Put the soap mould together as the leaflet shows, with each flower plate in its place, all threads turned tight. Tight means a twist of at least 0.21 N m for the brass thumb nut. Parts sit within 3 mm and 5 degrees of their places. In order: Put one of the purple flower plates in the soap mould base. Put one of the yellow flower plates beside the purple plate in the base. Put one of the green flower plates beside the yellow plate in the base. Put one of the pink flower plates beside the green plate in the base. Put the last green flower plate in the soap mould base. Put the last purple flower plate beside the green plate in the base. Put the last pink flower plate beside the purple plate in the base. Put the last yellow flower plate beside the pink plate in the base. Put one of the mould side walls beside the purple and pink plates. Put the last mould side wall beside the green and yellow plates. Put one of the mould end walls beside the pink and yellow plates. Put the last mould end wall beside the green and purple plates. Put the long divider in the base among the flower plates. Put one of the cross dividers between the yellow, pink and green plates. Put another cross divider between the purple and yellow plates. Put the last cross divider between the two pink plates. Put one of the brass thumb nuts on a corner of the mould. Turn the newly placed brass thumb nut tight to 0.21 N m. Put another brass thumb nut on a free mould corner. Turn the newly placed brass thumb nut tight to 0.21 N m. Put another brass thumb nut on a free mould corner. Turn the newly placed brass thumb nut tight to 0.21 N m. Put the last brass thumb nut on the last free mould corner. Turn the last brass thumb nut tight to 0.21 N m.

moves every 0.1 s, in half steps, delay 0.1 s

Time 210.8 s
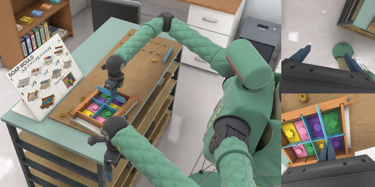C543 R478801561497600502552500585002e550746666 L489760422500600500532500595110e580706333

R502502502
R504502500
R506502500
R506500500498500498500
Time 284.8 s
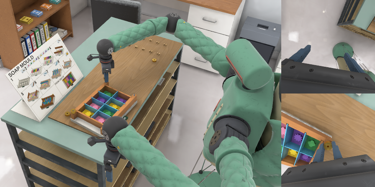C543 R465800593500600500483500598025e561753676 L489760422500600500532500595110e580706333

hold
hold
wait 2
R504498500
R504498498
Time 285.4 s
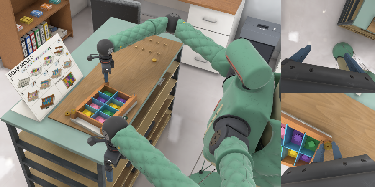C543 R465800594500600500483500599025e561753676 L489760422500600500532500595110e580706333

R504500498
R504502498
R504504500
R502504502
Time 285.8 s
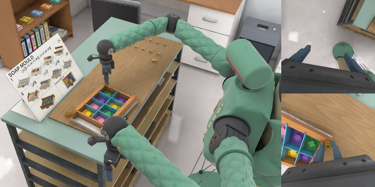C543 R466801593500600500483500599025e561753676 L489760422500600500532500595110e580706333

R502506502
R502508500
R504508500
R502508500
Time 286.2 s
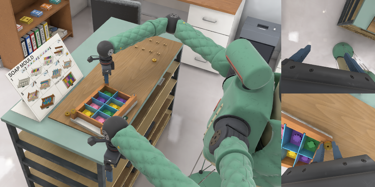C543 R466803593500600500483500599025e561754676 L489760422500600500532500595110e580706333

R504506502
hold
hold
R504500500500544500500e492496494
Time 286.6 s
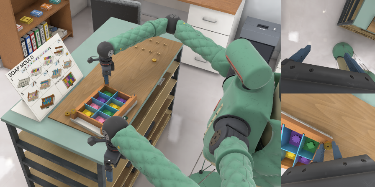C543 R466804593500600500483500599025e561755676 L489760422500600500532500595110e580706333

R504500500500588500500
R504500500500610500500
R504500500500612500500
R504500502500614500500e494498496
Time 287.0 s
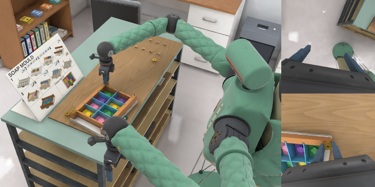C543 R466804593500600500532500595025e561754676 L489760422500600500532500595110e580706333

R504500502500614500500
R504500502500612500500
R504500502500612500500
R504500502500614502500e492496494
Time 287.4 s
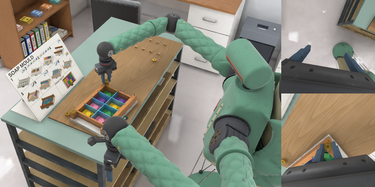C543 R466804593500600500590500544025e561753676 L489760422500600500532500595110e580706333

R504500502500612502500
R504500502500614500500
R504500502500614500500e492498494
R504500502500614500500
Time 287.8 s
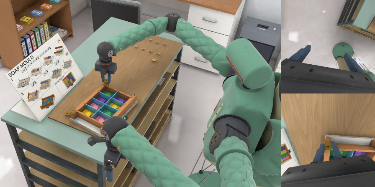C543 R465804593500600500594500466025e561752676 L489760422500600500532500595110e580705333

R506500502500618500500
R506500502500620500500e496492496
R506500502500618500500
R506500502500620500500
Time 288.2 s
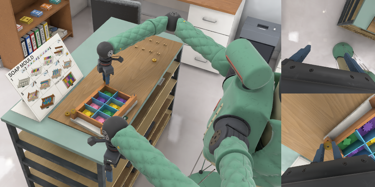C543 R465804593500600500539500408025e561750676 L489760422500600500532500595110e580706333

R506500500500620500500
R506500500500620500500
R506500500500620500500e492492494
R506500500500618500500
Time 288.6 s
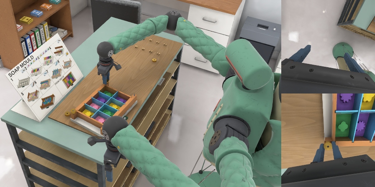C543 R465804593500600500457500410025e562749676 L489760422500600500532500595110e580706333

R506500500500620500500
R506500500500618500500
R506500500498618500500e490494492
R504500500498614500500
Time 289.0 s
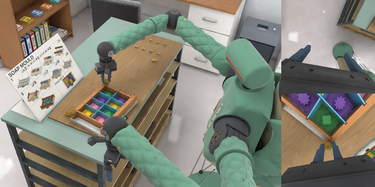C543 R465804593500600501404500471025e562747676 L489760422500600500532500595110e580706333

R504498500500598500500
R504500500500576500510
R504500500498552500500
R504500500498534500500
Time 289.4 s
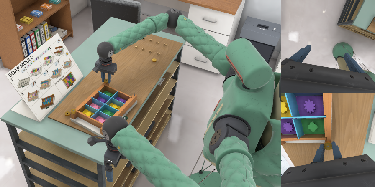C543 R466804593500600501408500538025e562746675 L489760422500600500532500595110e580706333

hold
R502496500
hold
hold
hold
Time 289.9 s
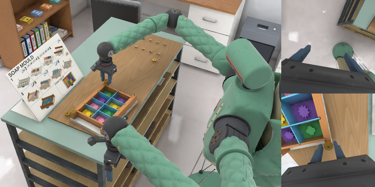C543 R466805593500600500414500551035e562746676 L489760422500600500532500595110e580706333

hold
R502498502500456500500e494502496
R502498502500410500500
R502496502500388500500
R502498500500386500500
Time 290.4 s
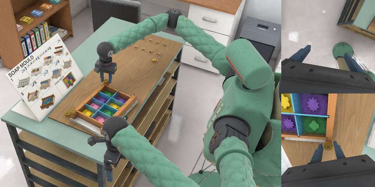C543 R466805593501600500401501514035e562746676 L489760422500600500532500595110e580706333

R502496500500386502500e492510496
R504498500500388500500
R504498502500388500500
R502500500500384500500
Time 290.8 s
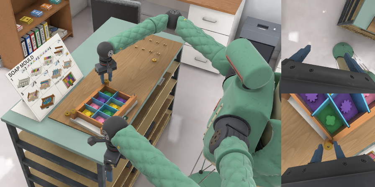C543 R466804593500600500422500438035e562747676 L489760422500600500532500595110e580705333

R502496502500388500500e494506496
R502496500500386500500
R502496500500388500500
R502498500500388500500
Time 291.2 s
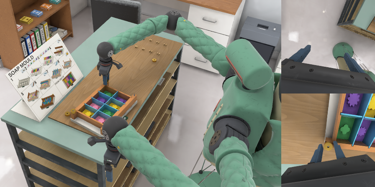C543 R466804593500600500492500400035e561749676 L489760422500600500532500595110e580706333

R502498502500388500500
R502498502500386500500e492510496
R502498502500386500500
R502496502500386500500
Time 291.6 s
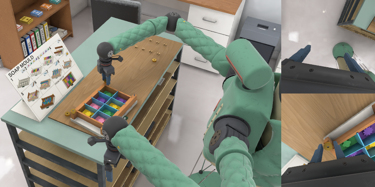C543 R465804593500600501565500424035e561751676 L489760422500600500532500595110e580706333

R504498500500386500500e494506496
R502496500500384500500
R502496500500386500500
R502498502500386498500
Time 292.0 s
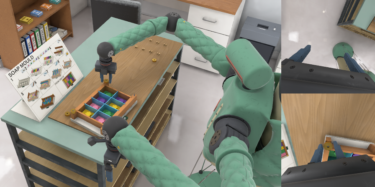C543 R465804593500600501600500496035e561752676 L489760422500600500532500595110e580706333

R504498502500388498500
R502498500500388500500e494504496
R502498500500386500500
R502496502500386500500
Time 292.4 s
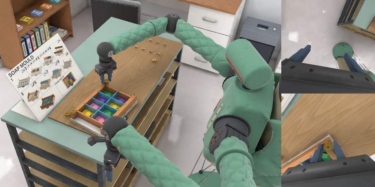C543 R465805593500600500572500569035e561753676 L489760422500600500532500595110e580706333

R502496502500386500500
R502498502500386500500
R502498500500396500500e490508494
R502498500500410500465
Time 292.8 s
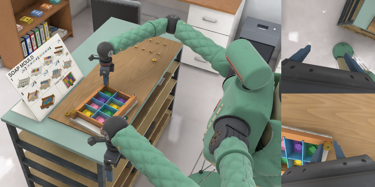C543 R465804593500600500501500600035e561755676 L489760422500600500532500595110e580706333

R502496500500430500500
R504500502500454500500
R504498502500474500500
hold
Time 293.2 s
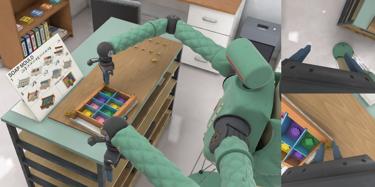C543 R465804593500600500457500590025e561756676 L489760422500600500532500595110e580705333

hold
R502498502500508500500
R502500502500544500500e492498494
R502500502500586500500
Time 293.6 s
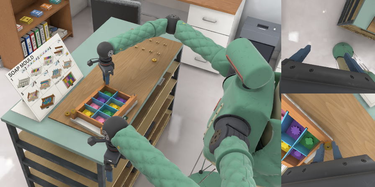C543 R465804593500600500459500591025e561756676 L489760422500600500532500595110e580705333

R504500502500608500500
R504500502500616500500e492496494
R504500500500614500500
R504500500500612500500
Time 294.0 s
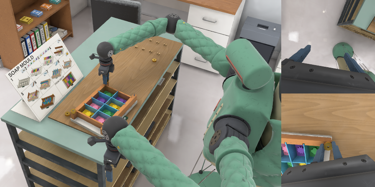C543 R465804593500600500532500595025e561754676 L489760422500600500532500595110e580706333

R502500500500614500500
R502500500500616500500e494498496
R502500500500614502500
R502500500500614502500
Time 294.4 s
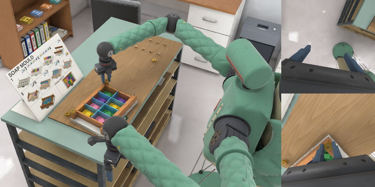C543 R465804593500600500591500541025e561753676 L489760422500600500532500595110e580706333

R502500500500612502500e492498494
R502500500500612502500
R502500500500612502500
R502500500500614502500e492496494
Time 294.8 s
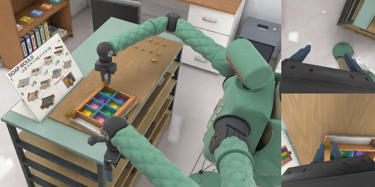C543 R466804593501600500593500463025e561752676 L489760422500600500532500595110e580706333

R500500500500616502500
R500500500500616502500
R500500500500614502500
R500500500500614502500e492496494
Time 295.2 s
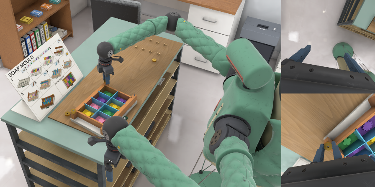C543 R466804593501600500536500407025e561751676 L489760422500600500532500595110e580706333

R500500500502612502500
R500500502502614502500
R500500502500612502500e496494496
R500500502500616502500
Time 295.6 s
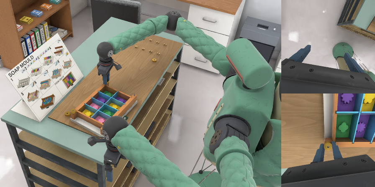C543 R466804593500600500459500409025e561750676 L489760422500600500532500595110e580705333

R500500502502614502500
R500500502500614502500
R500500502500614502500e492494494
R502500502500612500500
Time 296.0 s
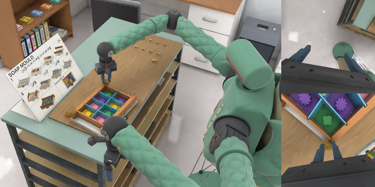C543 R466804593500600500405500468025e561748676 L489760422500600500532500595110e580706333

R502500502500604500500
R502500502500590500510
R502500502500570500500
R502500502500546500500e490494492
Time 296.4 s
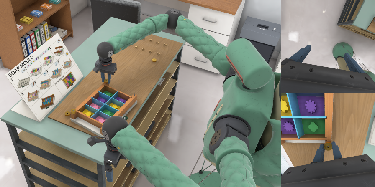C543 R465804593500600500407500537025e561746675 L489760422500600500532500595110e580706333

R502498502500526502500
R502494500500512502500
hold
hold
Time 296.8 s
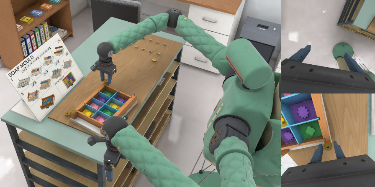C543 R465805593500600500415500552035e562745676 L489760422500600500532500595110e580706333

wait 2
R502498502500454500500
R504498502500410500500
R504498502502386500500
R502496500502388500500
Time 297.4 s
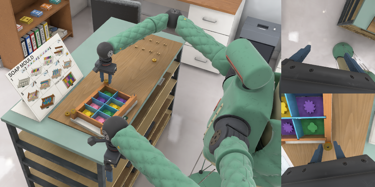C543 R465805593500600500403500523035e562746676 L489760422500600500532500595110e580706333

R502496500500386500500e490508494
R502498500500386500500
R502498502500388500500
R504498500500388500500
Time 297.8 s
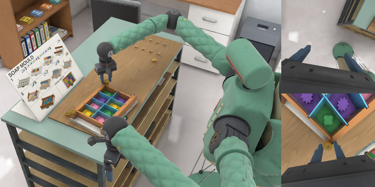C543 R465805593500600500416500446035e561748676 L489760422500600500532500595110e580706333

R502498502500388500500
R502496502500388500500e490510494
R502498502500388500500
R502498500500386500500
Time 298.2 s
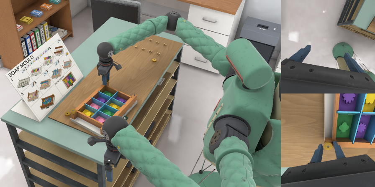C543 R465805593500600500481500402035e561750676 L489760422500600500532500595110e580706333

R504498500500384500500e494508496
R502496500500386500500
R502496502500386500500
R502498502500388500500
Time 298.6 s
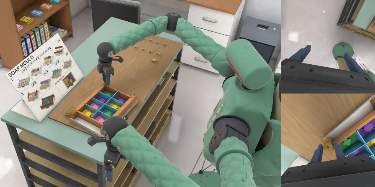C543 R465805593500600500558500419035e561751676 L489760422500600500532500595110e580706333

R504498502500388500500e490506494
R504498500500388500500
R502496500500388500500
R502500500500386500500
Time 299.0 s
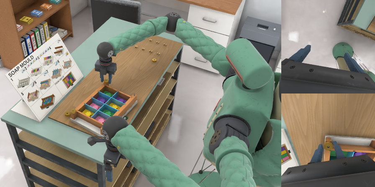C543 R465805593500600500599500485035e561752676 L489760422500600500532500595110e580705333

R502496502500388500500
R502498502500386500500e494504496
R502498502500388500500
R502496500500386500500
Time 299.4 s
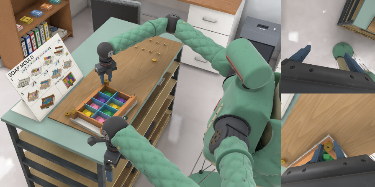C543 R465805593500600500579500562035e561754676 L489760422500600500532500595110e580706333

R504496500500386500500
R504498500500386500500
R502498502502396500500e488504491
R502498502502410500465
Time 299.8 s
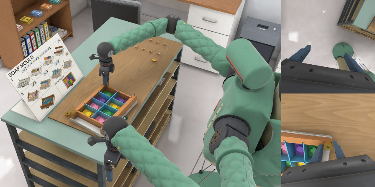C543 R466805593500600500510500600035e561755676 L489760422500600500532500595110e580706333

R502496500500430500500
R504498500500452500500
R502498502500474500500
hold
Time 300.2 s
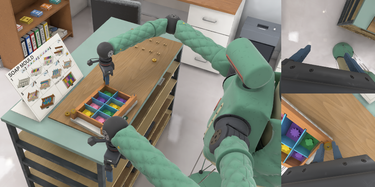C543 R465805593500600500459500591025e561755676 L489760422500600500532500595110e580705333

R502498502500498500500
hold
hold
R502498500500528500500
R502498500500572500500e492498494
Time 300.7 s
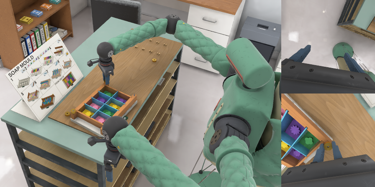C543 R465805593500600500455500589025e561756676 L489760422500600500532500595110e580705333

R502498500500602500500
R502498500500612500500
R502498502500614502500e492498494
R502498500500614502500
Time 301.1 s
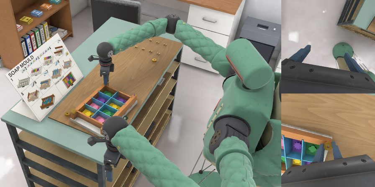C543 R465805593500600501515499599025e561755676 L489760422500600500532500595110e580706333

R502498500500616502500
R502498500500614502500e494500496
R502498500500612502500
R502498500500614502500e492494494
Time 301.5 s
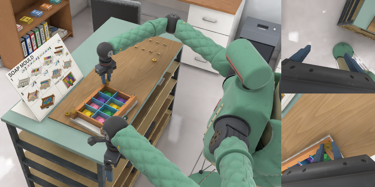C543 R465805593500600501582499557025e561754676 L489760422500600500532500595110e580706333

R502498500500614502500
R502498500500612502500
R502498500500612502500e492498494
R502498500500614502500
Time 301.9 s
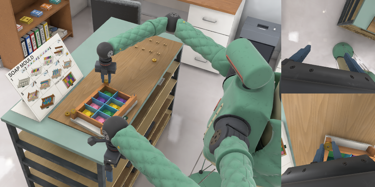C543 R466805593501600501598499480025e561753676 L489760422500600500532500595110e580706333

R502500500500616502500
R502500500500614502500e492496494
R502500500500616502500
R500500500500612502500
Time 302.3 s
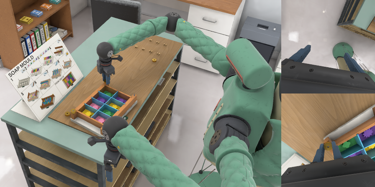C543 R466805593501600500552500415025e561751676 L489760422500600500532500595110e580706333

R500500500500612502500
R500500500502614502500e492496494
R502500502502616502500
R502500502502614502500
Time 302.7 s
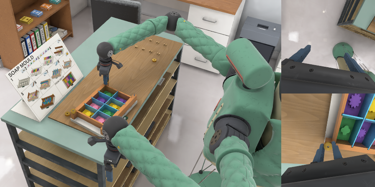C543 R466805593501600500475500403025e561750676 L489760422500600500532500595110e580705333

R502500502500612502500e496494496
R502500502500612502500
R502500502500616500500
R502500502500614500500
